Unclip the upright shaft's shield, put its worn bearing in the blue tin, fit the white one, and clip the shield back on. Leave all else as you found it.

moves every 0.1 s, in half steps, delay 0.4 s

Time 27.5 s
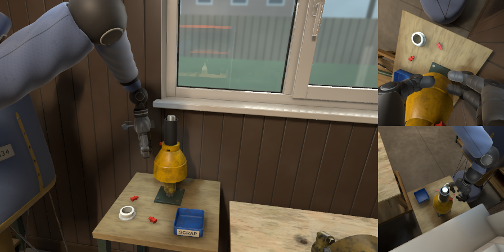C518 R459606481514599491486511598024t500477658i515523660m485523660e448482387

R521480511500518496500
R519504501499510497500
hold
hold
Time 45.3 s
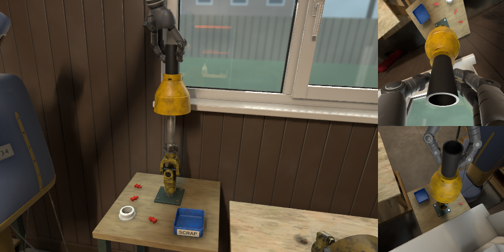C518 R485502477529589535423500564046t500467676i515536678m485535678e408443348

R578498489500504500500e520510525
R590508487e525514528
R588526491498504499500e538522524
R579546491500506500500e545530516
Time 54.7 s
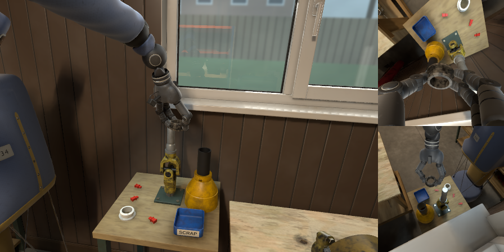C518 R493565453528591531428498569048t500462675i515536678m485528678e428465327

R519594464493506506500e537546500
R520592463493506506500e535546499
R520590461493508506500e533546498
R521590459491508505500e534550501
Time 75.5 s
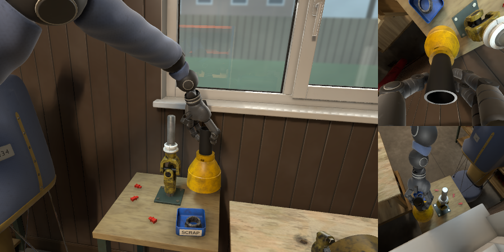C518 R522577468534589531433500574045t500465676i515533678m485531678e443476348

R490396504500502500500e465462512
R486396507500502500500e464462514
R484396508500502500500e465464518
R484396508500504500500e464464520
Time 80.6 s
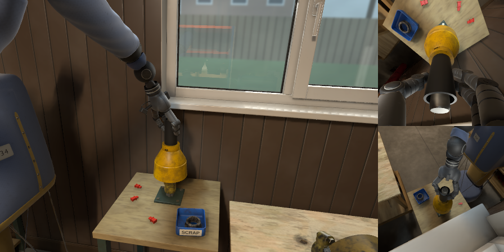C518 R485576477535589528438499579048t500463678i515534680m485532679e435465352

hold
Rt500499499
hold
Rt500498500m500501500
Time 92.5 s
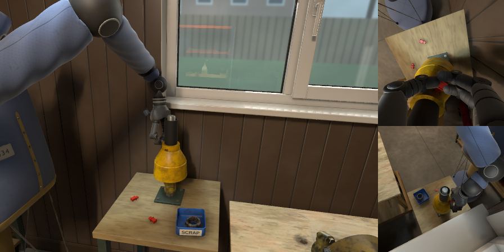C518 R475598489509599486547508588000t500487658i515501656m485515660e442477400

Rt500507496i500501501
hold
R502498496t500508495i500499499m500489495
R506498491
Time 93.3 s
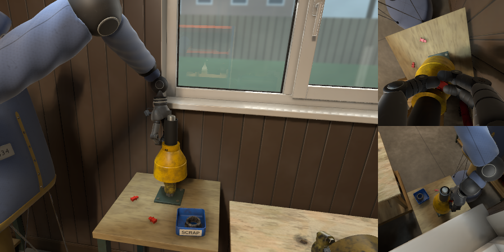C518 R476598488509599486547508588000t500487658i515502657m485515660e442477399

R500502500
R496502505
R496502505
R496502505
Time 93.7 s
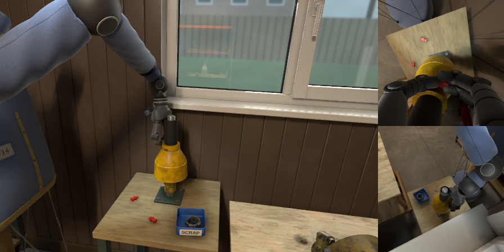C518 R476598487509599487546508588000t500487658i515501657m485515660e443477398

hold
hold
R497500501t500507495i500499500m500490495
R499498502t500503499i500499500m500496499
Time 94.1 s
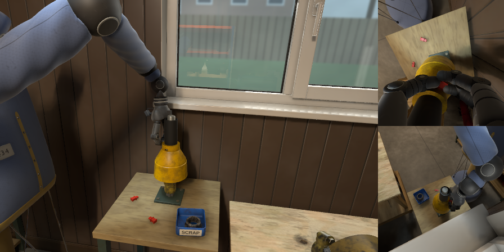C518 R476598487510599486547508588000t500487658i515501657m485515660e443477398

Rt500499500i500501500m500501500
Rt500498500i500503500m500502500
Rt500497500i500504500m500504500
Rt500496499i500505500m500505500
R498498499t500489501i500517502m500512500
R498496499t500488502i500517503
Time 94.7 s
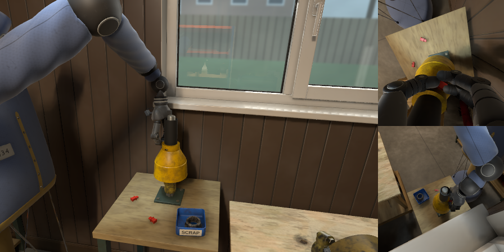C518 R476598488509599487547508588000t500486659i515501657m485516660e443477399

R494480504t500495500i500514503m500504500
R490466509500498500500t500500499m500497500e473472513
R485468505499490502500t500502499e471466508
R478478495499482502500
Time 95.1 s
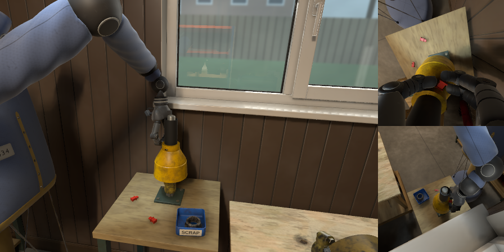C518 R476598488509599486547508588018t500478659i515512658m485524660e443477399

R468484483501474503500
R457486472502466505500
R450488469502464505500
R446496467500466504500e492482456
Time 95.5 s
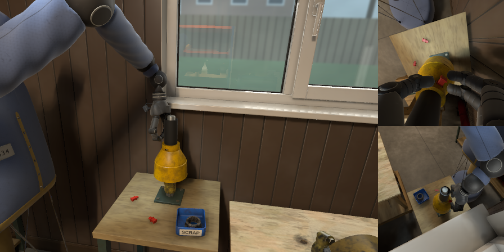C518 R474592489509599487542508590025t500475659i515522660m485523660e438472400

R449508466500464506500e495486459
R453516468500464506500
R459524468500466504500
R463532470500466504500
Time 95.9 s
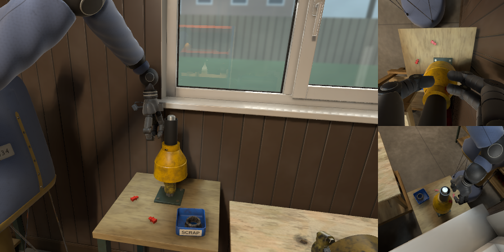C518 R465590483510599490518508598024t500476659i515522660m485523660e436467391

R466538471501464503500
R469544475501464503500
R473548476500464504500e516516476
R477548478501466503500e515518480
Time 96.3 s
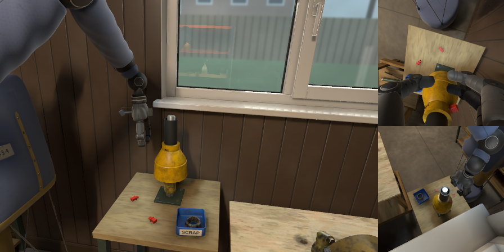C518 R455595475509599493490508599024t500476659i515522660m485523660e436465382

R479550478501466503500e518520482
R479552478501464503500e521524485
R480554481502464501500e523526486
R484556481502464501500e523528490
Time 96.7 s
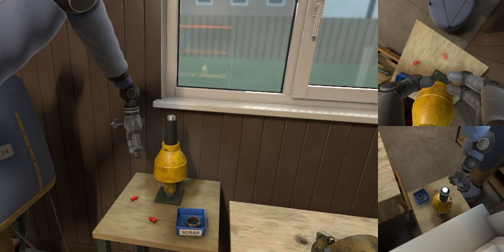C518 R449605470509600496463507593024t500476659i515522660m485523660e439467376

R486558481502464501500e525530493
R487560484502466501500e526534493
R488560487502466501500e526538495
R492562488502464501500e527540498
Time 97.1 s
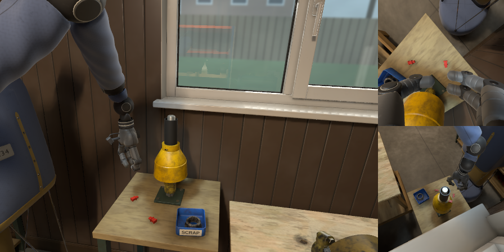C518 R445617465509600500439505579024t500476659i515522660m485523660e442472373

R496562490501464498500
R497562492501464498500
R500558496503466499500
R503552499503468499500e523538503
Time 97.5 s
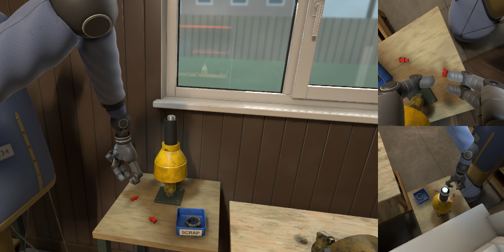C518 R443631461508600503420504560024t500476659i515522660m485523660e448479373

R504542506501476498500
R505528515501486498500
R502514512
hold
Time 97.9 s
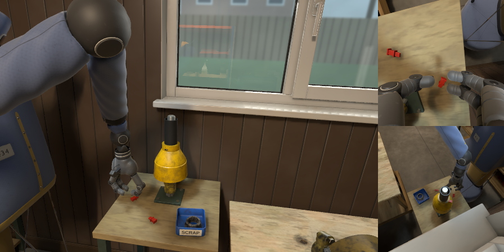C518 R443645459507600507407504536024t500476659i515522660m485523660e454488373

hold
hold
R498498504
hold
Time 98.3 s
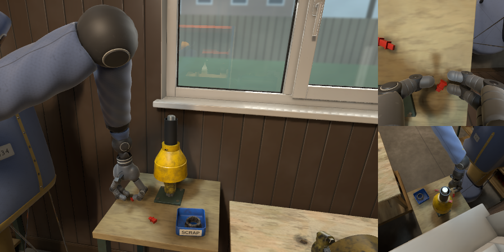C518 R444651461507599507404505527024t500476659i515522660m485523660e456493376

hold
hold
hold
R503508519500498500500t500503500i500498500m500497500
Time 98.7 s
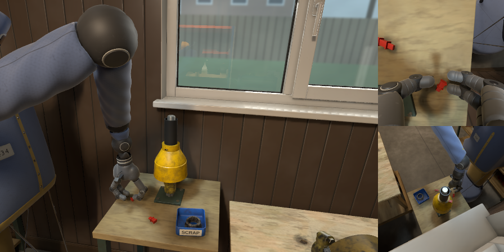C518 R444651461507599508404505528024t500476659i515522660m485523660e456493376

R505518535t500502499i500498499m500498499
R504524532t500503500i500498500m500497500
R503524519t500502499i500498499m500498499e505518524
R501520509t500506497i500495498m500495498e505516515
R498516504t500500499i500499500m500499500
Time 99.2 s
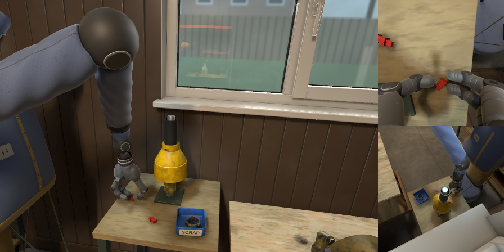C518 R444652464507599508404505527022t500477659i515521660m485522660e457494378

R498510499t500502499i500498499m500497499
R498504499t500502502i500497501m500497501
Ri500498502m500496501
Rt500503502m500496501
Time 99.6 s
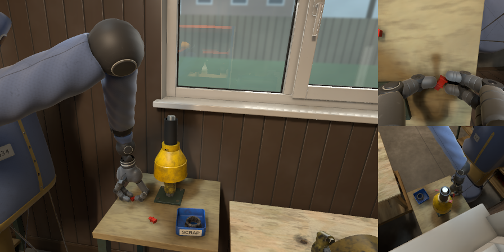C518 R445658468507599508404505527014t500481657i515518658m485518659e458498383

Rt500498500i500498502m500501500
Rt500498500i500497502
hold
Ri500497502
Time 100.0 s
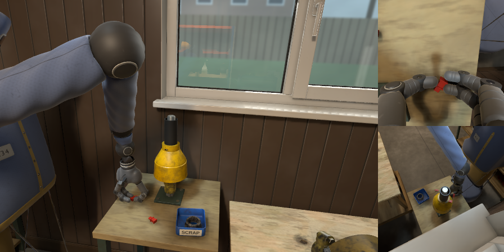C518 R445658467507599508404505527011t500482658i515515658m485516660e459499384

Ri500497502
Ri500497502
Ri500497502
Ri500497502
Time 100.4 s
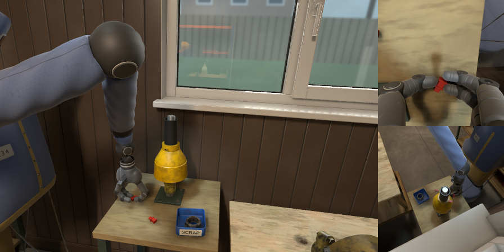C518 R445658467507599508404505527011t500481658i515512658m485517660e459499384

Rt500504499i500500501m500498500
Rt500508497i500498499m500494498
Rt500511494i500495497m500491496
Rt500509495
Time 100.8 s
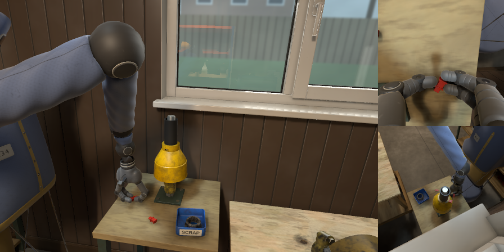C518 R445658467507599508404505527009t500481658i515508658m485517660e459499384

R500500500t500509496i500496499m500491497
Ri500497500m500491497
Rm500490496
R497490501t500509495i500497499m500489495
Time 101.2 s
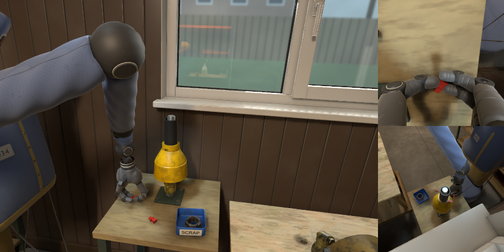C518 R445659467507599508404505527002t500486657i515505656m485515659e459500384

R497480501m500488496
R500470500t500508496i500498500m500489496
R501462498500498500500t500506497i500500501m500491497
R503446486501492498500e481460466
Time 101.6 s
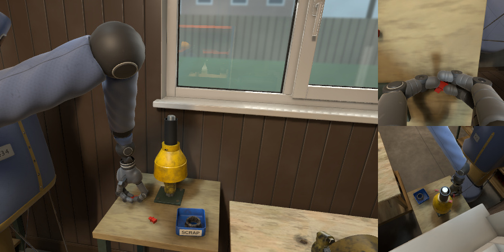C518 R445658467507599508404505527000t500487658i515502657m485515659e459500383

R509430471501488498500e475446445
R523418464503488499500t500508496i500499499m500490496e470442425
R532414463502486501500i500498499m500489496e466444419
R540414465500486500500t500510494i500497498m500488495e465450421
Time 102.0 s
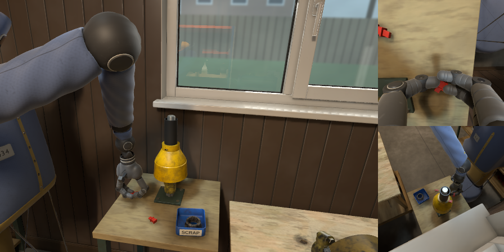C518 R445651467507599508403505525000t500486658i515501657m485515660e457495381

R543412468501486498500t500511494e464454425
R547414474503486499500e461456430
R550414477503486499500m500487494e461460441
R555416488501486498500t500509494i500499499m500488494e464466455
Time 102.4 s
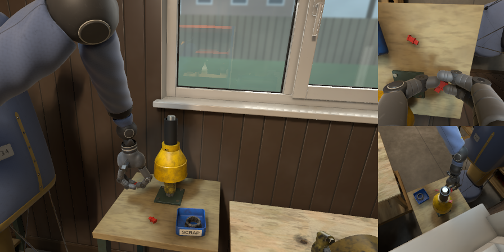C518 R451633458508599510401506515000t500487659i515501657m485515661e450482366

R558418500501486498500t500507495i500500501m500489495e470472473
R559428513501486498500t500509495i500499500m500488495e480478492
R559438526501488498500t500508495m500489495e488484508
R545460533e499494523
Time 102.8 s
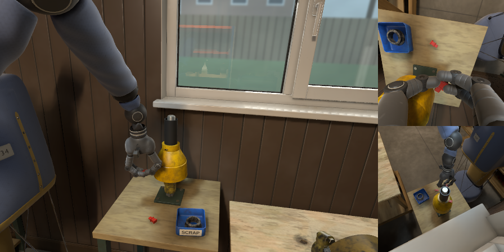C518 R462614452508599513400507505000t500487659i515500657m485515661e441472351

R529480535i500500499e506500528
R512492522
hold
R497498501
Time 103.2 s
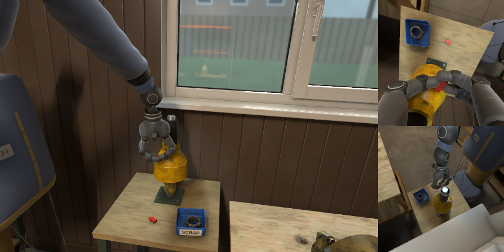C518 R475599456507599515400508495000t500487659i515500657m485515661e435466348

hold
hold
hold
hold
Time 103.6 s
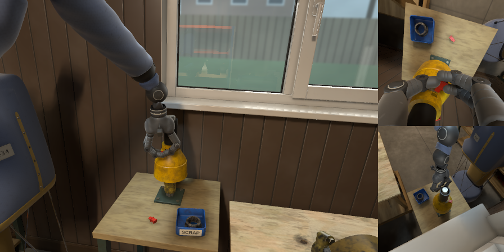C518 R478598459507599515400508495000t500487659i515501657m485515661e436466352

R498498504
hold
hold
hold
R500498511
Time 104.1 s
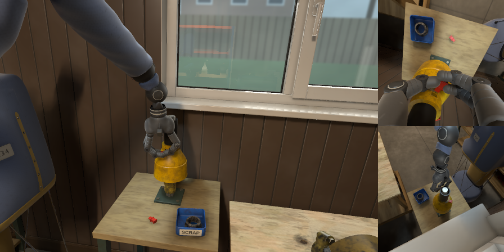C518 R478598459507599515400508495000t500487659i515501657m485515661e436466352

R503498519
R505498519
R505498515
R504498512
R504498512t500509494i500499500m500488494
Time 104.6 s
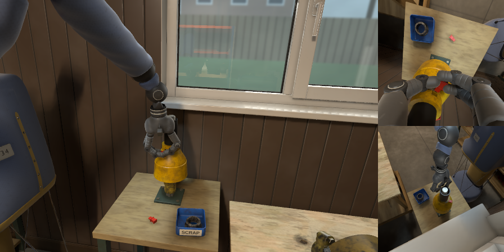C518 R478598460507599515400508495000t500487659i515501657m485515661e436466353

Rt500508495i500500501m500489495
R500500506
hold
hold
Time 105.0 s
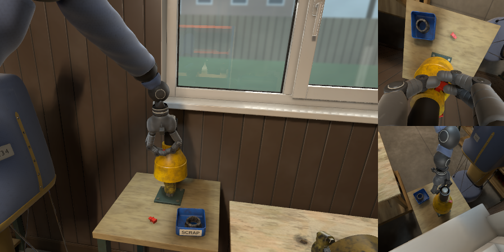C518 R479598463507599515400508495000t500487659i515501657m485515661e437466356

R500500506t500509494i500499499m500488494
R502500512t500508495
R505500515t500509494
R506498517t500510494i500498499m500486494
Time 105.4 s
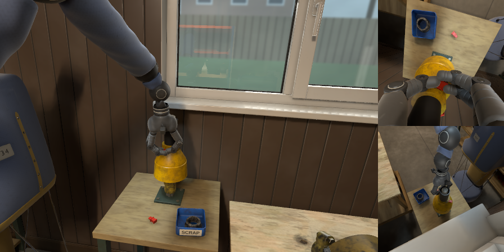C518 R480598464507599515400508495000t500487659i515501657m485515661e437467357

Rm500486494
Rt500510494i500497499m500487495
R498500506
R496500498
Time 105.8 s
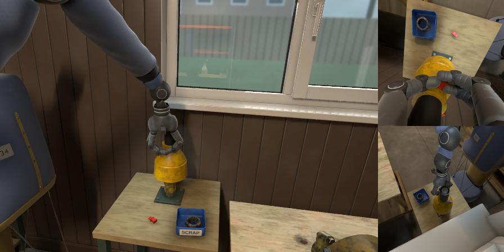C518 R480598465507599515400508495000t500488659i515501657m485516661e438467358

R494500498
hold
hold
R497500503t500508495i500499499m500490496
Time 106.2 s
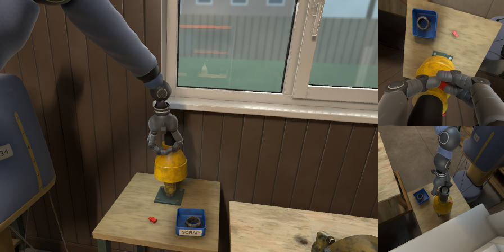C518 R481598465507599515400508495000t500488659i515500657m485516661e438467358

R498500504t500503499m500496499
Rt500499500i500501500m500501500
Rt500498500i500502500m500502500
Rt500496500i500504500m500503500
Rt500495500i500505500m500504500
Rt500488500i500522502m500512499
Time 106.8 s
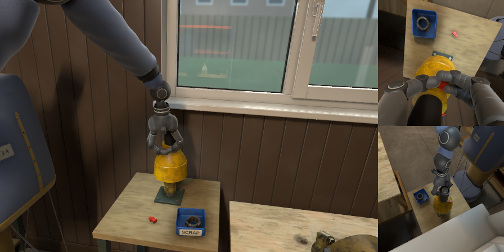C518 R481597465508599515400508495000t500487659i515500657m485516661e438467358

R497494501t500491500i500525503m500512499e497496501
R495480496t500495500i500519503m500507500e490490494
R493466491500498500500i500506502m500499500e484486485
R495474481500490500500i500499501m500494500e486488481
R499490471498480499500
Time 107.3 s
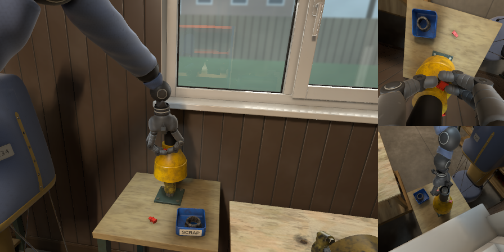C518 R481598465507599515400508495012t500481659i515507657m485521661e438467358

R504506452496472498500
R507518436496468500500
R506528431496466500500
R508538432496464500500e500508468
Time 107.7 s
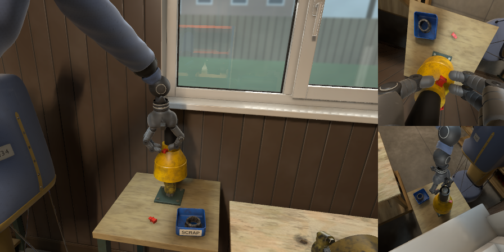C518 R480593462507599515401508492027t500475659i515524660m485526660e434464355

R509546441496464500500e505510478
R511550451496464498500e512516486
R510556461496464498500e519522495
R508562471497466501500
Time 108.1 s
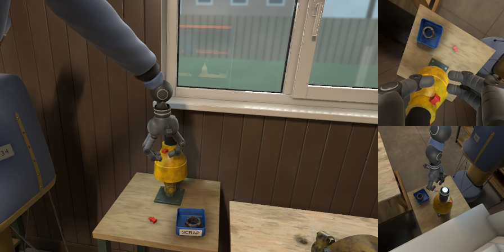C518 R481597449504599514405508468025t500475659i515523660m485523660e433464347

R508564481497466501500e542550493
R507564488498464499500e545556495
R505566493498464499500e542554502
R501564498498464499500e545562501
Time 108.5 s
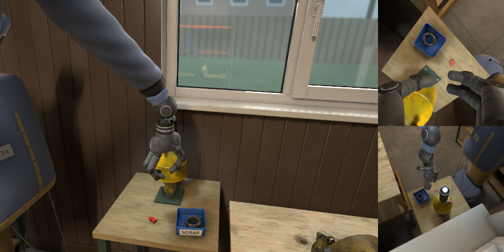C518 R484609437501599512418508443025t500475659i515523660m485523660e435467343

R497562503498466499500e541556506
R493560501500466500500e533544515
R488560502499464502500e535556505
R488556504500464500500e534560501
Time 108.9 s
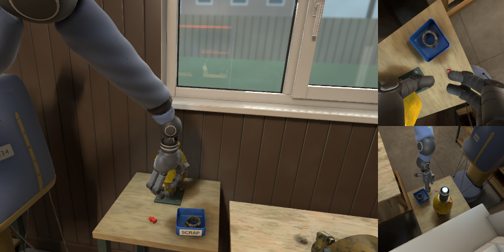C518 R485624434497599510437506423025t500475659i515523660m485523660e443477343

R486552503500466500500e527544509
R483544504500468500500e525542508
R480536507500476500500e526550495
R481528505500486500500e519540495
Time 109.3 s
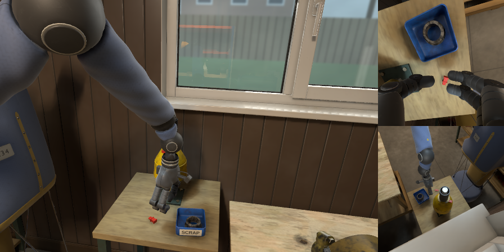C518 R484638434494599508460505408025t500475659i515523660m485523660e451489344

R488514504500494500500
hold
hold
hold
